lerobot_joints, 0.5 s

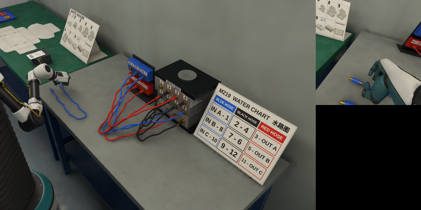R joints -9 31 126 3 -79 77, 416 -364 900, 30 22 -93, 59 -81 0, 10, tips 18 29 107, 18 65 108, 6 43 74, -10 40 66, -21 39 60. Torso joints 363. Base. Camera -1094 -1069 2010, 77 5 -64, 7 -100 1
{"j1.pos": -9.2, "j2.pos": 31.0, "j3.pos": 125.5, "j4.pos": 3.0, "j5.pos": -79.1, "j6.pos": 77.2, "grip.pos": 10, "thumb_x.pos": 18.0, "thumb_y.pos": 29.4, "thumb_z.pos": 106.5, "index_x.pos": 17.6, "index_y.pos": 65.0, "index_z.pos": 107.9, "middle_x.pos": 6.3, "middle_y.pos": 43.5, "middle_z.pos": 74.1, "ring_x.pos": -9.8, "ring_y.pos": 40.5, "ring_z.pos": 66.2, "little_x.pos": -21.2, "little_y.pos": 38.9, "little_z.pos": 59.5, "t1.pos": 363.1, "forward.pos": 0.0, "left.pos": 0.0, "turn_left.pos": 0.0}

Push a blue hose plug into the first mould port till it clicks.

{"j1.pos": -6.2, "j2.pos": 20.2, "j3.pos": 116.5, "j4.pos": -4.0, "j5.pos": -73.0, "j6.pos": 70.8, "grip.pos": 10, "thumb_x.pos": 17.9, "thumb_y.pos": 29.6, "thumb_z.pos": 106.5, "index_x.pos": 17.5, "index_y.pos": 64.9, "index_z.pos": 107.9, "middle_x.pos": 6.3, "middle_y.pos": 43.6, "middle_z.pos": 74.3, "ring_x.pos": -9.9, "ring_y.pos": 39.8, "ring_z.pos": 66.2, "little_x.pos": -21.4, "little_y.pos": 39.4, "little_z.pos": 59.2, "t1.pos": 363.0, "forward.pos": 0.0, "left.pos": 0.0, "turn_left.pos": 0.0}
